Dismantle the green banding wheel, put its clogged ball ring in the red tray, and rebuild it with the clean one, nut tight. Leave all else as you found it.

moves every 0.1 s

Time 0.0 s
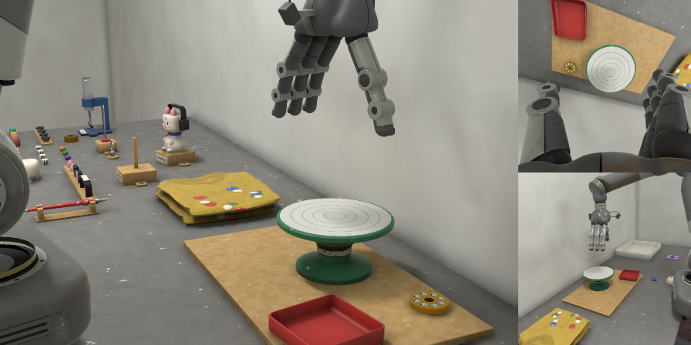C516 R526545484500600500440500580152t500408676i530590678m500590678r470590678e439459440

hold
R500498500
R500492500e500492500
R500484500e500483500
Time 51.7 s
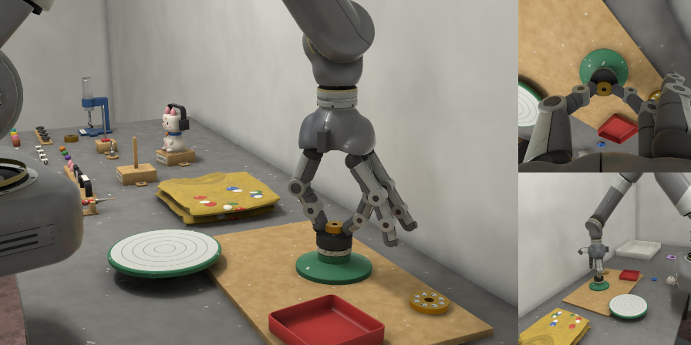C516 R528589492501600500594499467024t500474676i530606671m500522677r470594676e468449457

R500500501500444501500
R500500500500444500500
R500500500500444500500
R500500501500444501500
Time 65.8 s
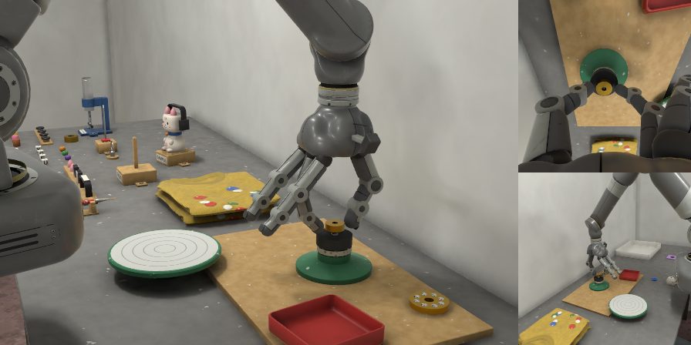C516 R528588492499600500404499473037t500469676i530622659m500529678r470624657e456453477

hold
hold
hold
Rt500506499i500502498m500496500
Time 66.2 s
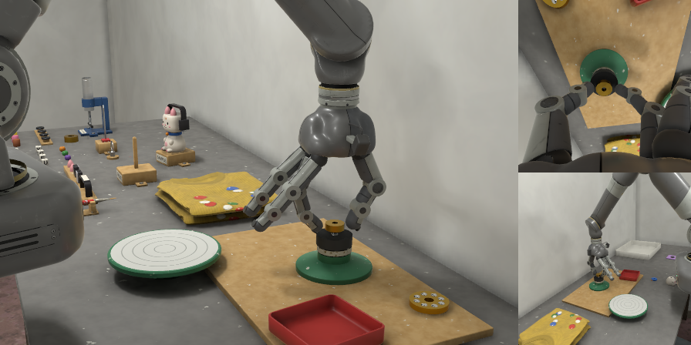C516 R528588492499600500402499480037t500469676i530622659m500529678r470624657e456453478

Rm500490500
Rt500506500
Rt500505500m500495500
Rt500501500m500498499
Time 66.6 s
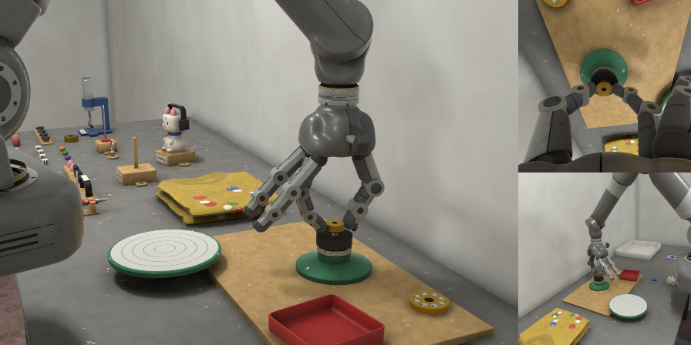C516 R528588492499600500402499480026t500473676i530621660m500523678r470624657e456453478

Rt500505498i500501499m500492497r500496504
Rt500508497i500497503m500487495r500493506
Rt500509497i500493506m500486495r500493506
R500500500500495500500t500510497i500491507m500485495r500492506
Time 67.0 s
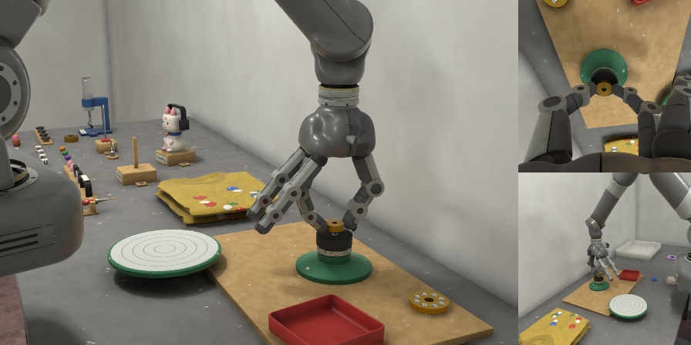C516 R528588492499600500402499479024t500474676i530617664m500521678r470618662e456453478

R500500500500474500500i500492506r500492506
R500500500500453500500i500494504r500492506
R500500499500445500500i500496503r500492505e511493480
R500500499500444500500i500496503r500492505
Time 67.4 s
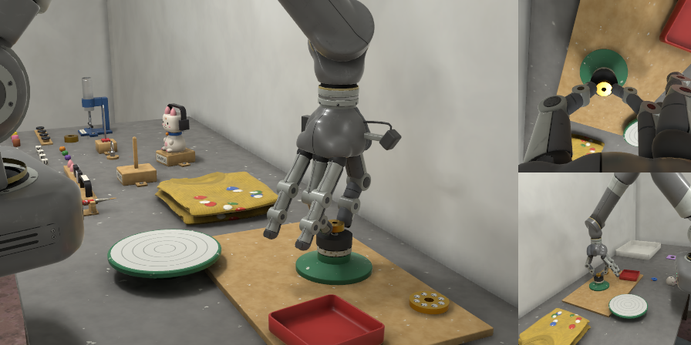C516 R528588492499600499439499421024t500474676i530610669m500521678r470608669e459451472

R500500500500444500500i500496503r500492505
R500500500500444500500i500499501r500492505
R500500500501444500500r500493504
R500500500501444500500
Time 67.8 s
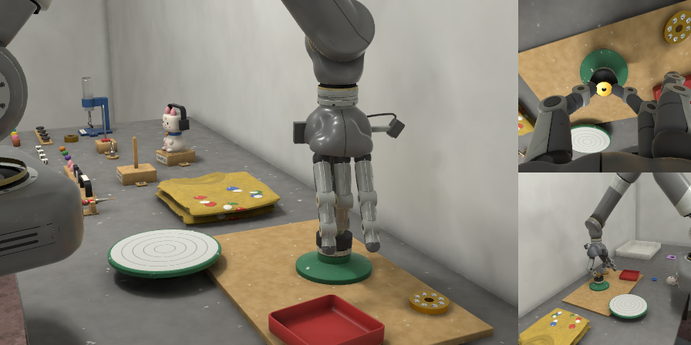C516 R528588492500600500521500402024t500474676i530607671m500521678r470600675e463449465

R500499500500444500500
R500500500500443500500
R500500500500444500500
R500499500500444500500e510501482
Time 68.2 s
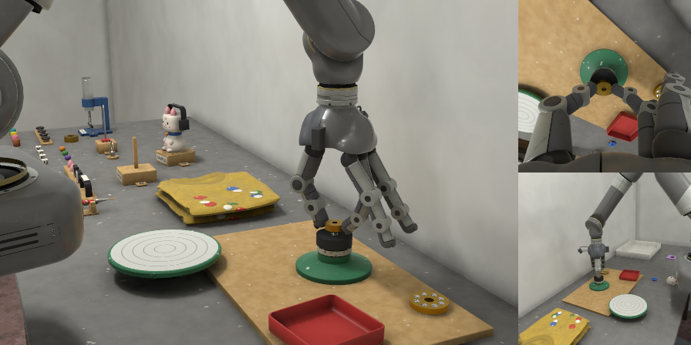C516 R528588492501600500588499453024t500474676i530607671m500521678r470599675e467449458

R500500500500444501500
R500500500500444501500
R500500500500444500500
R500500500500444500500
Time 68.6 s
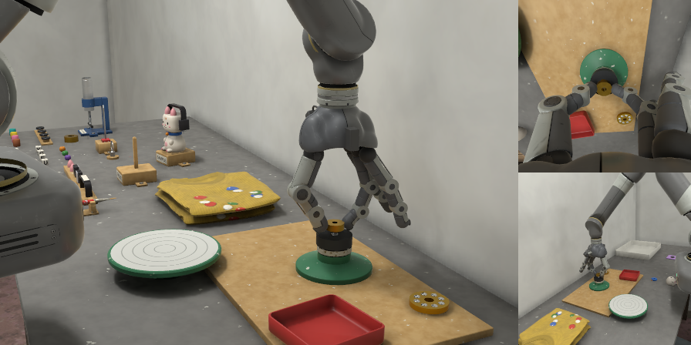C516 R528588492501600500593499537024t500474676i530607671m500522678r470599675e471449451

R500500500500446500500
R500500500500446500500
R499500500500446500500
R499500500500447501500
